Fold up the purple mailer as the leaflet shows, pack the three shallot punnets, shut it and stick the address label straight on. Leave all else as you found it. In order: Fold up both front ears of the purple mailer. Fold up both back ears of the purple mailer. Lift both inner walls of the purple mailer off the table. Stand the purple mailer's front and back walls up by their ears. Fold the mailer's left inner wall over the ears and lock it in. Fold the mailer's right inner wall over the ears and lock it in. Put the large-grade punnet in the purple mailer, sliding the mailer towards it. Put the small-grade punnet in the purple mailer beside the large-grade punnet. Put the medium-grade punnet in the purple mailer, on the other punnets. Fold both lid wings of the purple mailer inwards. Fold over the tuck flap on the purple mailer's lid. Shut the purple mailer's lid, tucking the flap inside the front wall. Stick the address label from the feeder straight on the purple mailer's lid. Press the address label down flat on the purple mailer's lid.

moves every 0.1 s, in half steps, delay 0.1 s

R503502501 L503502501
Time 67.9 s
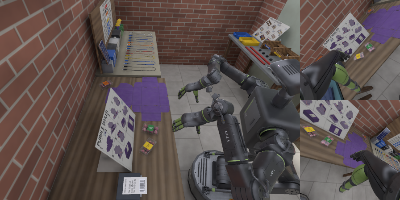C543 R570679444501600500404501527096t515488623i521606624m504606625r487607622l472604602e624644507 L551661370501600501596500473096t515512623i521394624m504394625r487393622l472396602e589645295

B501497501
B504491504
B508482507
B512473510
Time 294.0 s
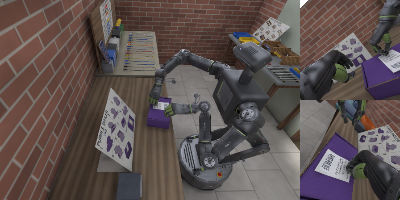C543 R518708461493600500475498403000t514544623i521552625m504550625r488551622l473553609e572653542 L534689412447585506584553491016t515469624i521438626m504438625r487437621l473435609e593709350

L497498481498504501500
hold
hold
hold
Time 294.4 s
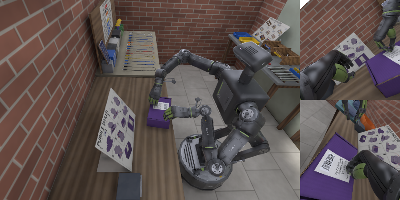C543 R518708461493600500475498403000t514544623i521551625m504550625r488551622l473553609e572653542 L534688411447585506584553490016t515469624i521438626m504438625r487437621l473435609e595708347

hold
L499504503
hold
hold
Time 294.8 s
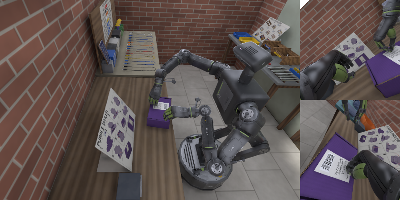C543 R518708461493600500475498403000t514544623i521552625m504550625r488551622l473553609e572653542 L534689411447585506584553490016t515469624i521438626m504438625r487437621l473435609e595708347

hold
R511496502502502499500e507482507
R528484503502504499500e510476512
R556486498e521476525
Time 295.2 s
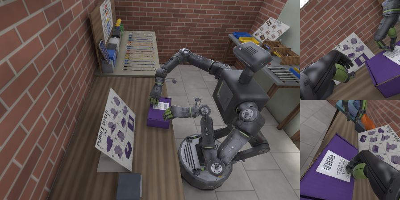C543 R523706461494600501473499404000t514544623i521552625m504550625r488551622l473553609e573651543 L533689411447585506584553490016t515469624i521438626m504438625r487437621l473435609e595708347

R574500493
R552516493
R518524495
R502522499
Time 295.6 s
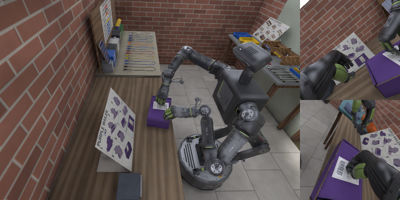C543 R531708460493600501473499404000t514544623i521552625m504550625r488551622l473553609e576649547 L534689411447585506584553490016t515469624i521438626m504438625r487437621l473435609e595709347

R501508502
R506496501 L500502500
R513484499
R531484497
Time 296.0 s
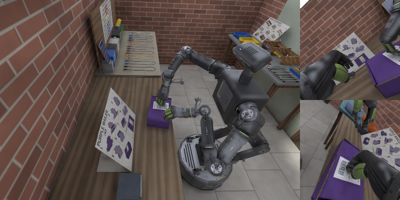C543 R533707459494600501473499404000t514544623i521552625m504550625r488551622l473553609e577648547 L533689411447585506584553490016t515469624i521438626m504438625r487437621l473435609e595709347

R546498494
R534504495
hold
hold
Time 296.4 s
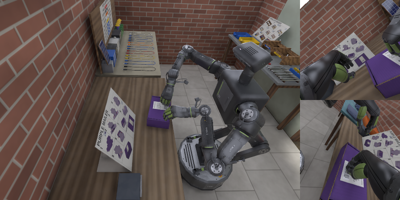C543 R539706459493600501473499404000t514544623i521552625m504550625r488551622l473553609e578647549 L533689411447585506584553490016t515469624i521438626m504438625r487437621l473435609e595709347

Rt502506498i500496499
R503502501t501502500i500498500m500500499
R504502500t501496500i500503500m500505500r500505500l499504500
R506502498t500487501i500512501m500515502r500514501l499509500
Rt500482501i500514501m500517501r500517500l499516500
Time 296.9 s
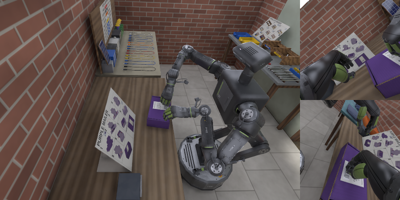C543 R539706459494600501473499404000t515541624i521554626m504553625r488553622l472555609e578647549 L533689411447585506584553490016t515469624i521438626m504438625r487437621l473435609e595709347

Rt500485501i500513500m500514500l500512500
Rr500507499l500509500
Rl501504500
R500514500
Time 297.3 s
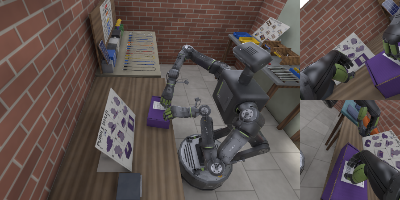C543 R540706458494600501473499404029t515525625i521569626m504569626r488569622l472571609e578647549 L533689411447585506584553490016t515469624i521438626m504438625r487437621l473435609e595709347

R500526500
R503520501
R503510501
R498496501e501488497
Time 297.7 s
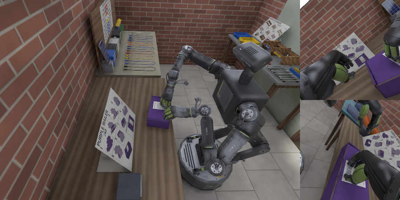C543 R540708458493600501473499404030t514524625i521569626m504570626r487570621l473571609e578648549 L534689411447585506584553490016t515469624i521438626m504438625r487437621l473435609e595708348

R489482502
R472484504
R461500506
R472518504
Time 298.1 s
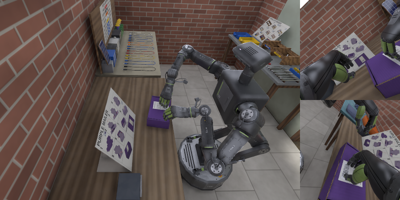C543 R534706459494600501473499404030t515524625i521569626m504570626r488570621l473571609e577648548 L533689411447585506584553490016t515469624i521438626m504438625r487437621l473435609e595709348

R491524501
R500518500
R501510502
R497496502
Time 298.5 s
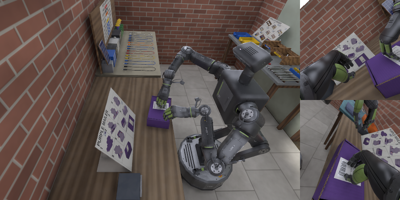C543 R533708459493600501473499404030t514524625i521569626m504570626r488570621l473571609e576649547 L534689411447585506584553490016t515469624i521438626m504438625r487437621l473435609e595709348

R489482502
R473482503
R463498505
R472518504
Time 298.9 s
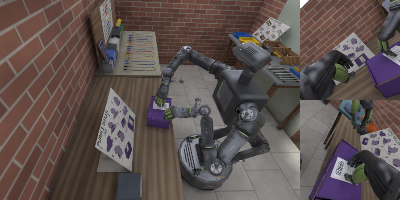C543 R528705460494600501473499404030t515524625i521569626m504570626r488570621l473571609e575650546 L534689411447585506584553490016t515469624i521438626m504438625r487437621l473435609e595709348

R489526502e494506494
R501518502
R503510501
R498496501
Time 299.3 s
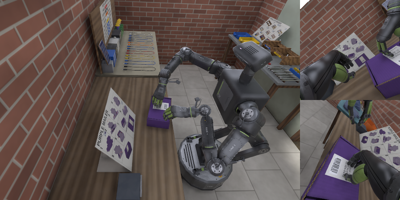C543 R526708460493600501473499404030t514524625i521569626m504570626r488570621l473571609e575650545 L534689411447585506584553490016t515469624i521438626m504438625r487437621l473435609e596708347

R489482502t501500500
R472482504
R461498506
R472516504
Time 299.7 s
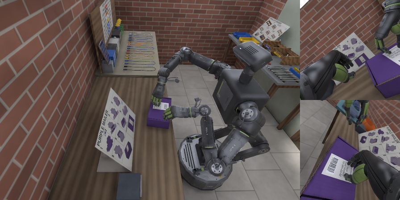C543 R521705461494600501473499404030t515524625i521569626m504570626r488570621l473571609e573651543 L533689411447585506584553490016t515469624i521438626m504438625r487437621l473435609e596708347

R491526501
R500518500
R503512501501502502500
hold
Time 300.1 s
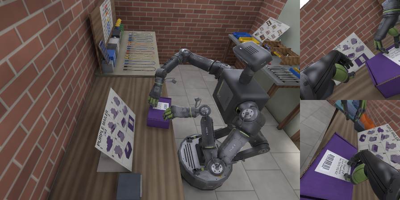C543 R519708461493600501473499404030t515524624i521569626m504570626r488570621l473571609e573652542 L534689411447585506584553490016t515469624i521438626m504438625r487437621l473435609e595708347

hold
R503486501t500495500i500506500m500505500r500506500l500506500 L500484500t500505500i500495500m500494500r500494501l500495500
R502462503t500483500i500518500m500515500r500515500l500516500e503478501 L502468499t500517500i500483500m501486500r500482501l500486500
R503446512t500485500i500515500r500513500l500514500e510470508 L503474501t500521500i500480500m500481500l499480500
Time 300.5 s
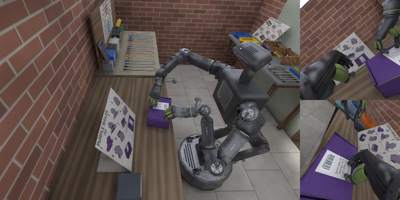C543 R519705461493600501473499404036t515522625i521573626m504572626r487573622l473575610e573650543 L533686411447585506584553490022t515472624i521435626m504434625r487434622l473432610e593706348

R506448525i500508500r500509500e515478516 Li500484500m500485500r500488500
R509454544t500498500r500503500e523486528 Lm500491500r500493499l500492499
R508460561e532490539
R511464576e538494544
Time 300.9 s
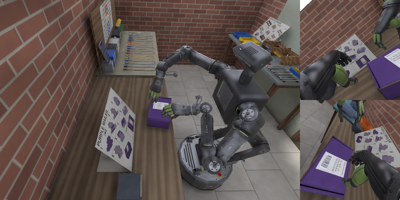C543 R520694469493600501473499404060t515509625i521584626m504584626r487585622l473587609e578646549 L534684411447585506584553490059t515491624i521416626m504417626r487417622l472414609e591706349

R512468585e545494547 Lr500499500
R513468587
R514468588
R514468588
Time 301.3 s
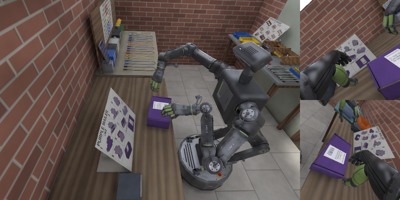C543 R522686487493600500473498404060t515509625i521584626m504584626r487585622l473587609e588646559 L534684411447585506584553490061t515491624i521415626m504416626r487415621l473413609e591706349

R511472581
R505484549
R503496515
hold
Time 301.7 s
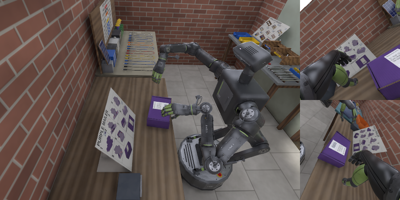C543 R524681501493600500473498404060t515509625i521584626m504584626r487585622l473587609e594647563 L534684412447585506584553490061t515491624i521415626m504416626r487415621l473413609e591706349

hold
hold
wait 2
L501500497
hold
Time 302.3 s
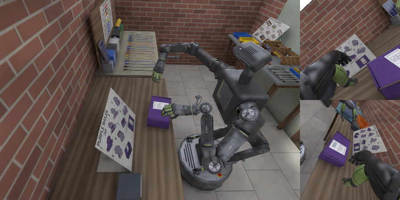C543 R524682501493600500473499404060t515509625i521584626m504584626r487585622l473587609e593647563 L534684411447585506584553490061t515491624i521415626m504416626r487415621l473413609e591706349

R502500499
hold
hold
hold
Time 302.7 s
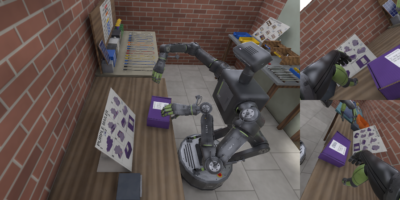C543 R524681501493600500473499404060t515509625i521584626m504584626r487585622l473587609e593647563 L533684411447585506584553490061t515491624i521415626m504416626r487415621l473413609e591706349

hold
hold
hold
hold
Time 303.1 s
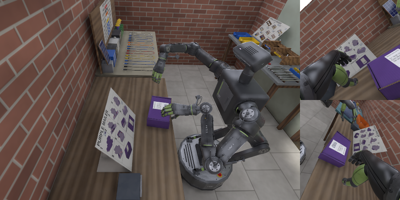C543 R524681501493600500473499404060t515509625i521584626m504584626r487585622l473587609e593647563 L533684411447585506584553490061t515491624i521415626m504416626r487415621l473413609e591706349

done
